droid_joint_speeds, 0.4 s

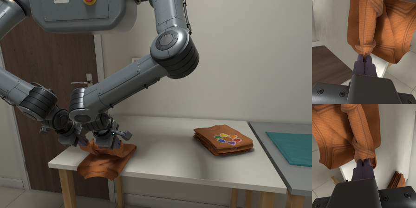R joints -49 18 -71 93 71 0 -75, -21 -71 106, 67 0 -74, 74 0 67, 4. L joints -49 17 -70 93 70 1 -75, -23 69 106, 67 0 -74, -74 0 -67, 6. Torso joints 617. Base. Camera -704 -383 467, 94 20 -26, 21 -98 -2

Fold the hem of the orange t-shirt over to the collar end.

[0.00, 0.03, -0.01, 0.14, 0.03, -0.02, -0.10, 1.00, 0.02, 0.04, -0.03, 0.15, 0.03, -0.05, -0.10, 0.95, -0.001, 0.000, 0.000, 0.000]
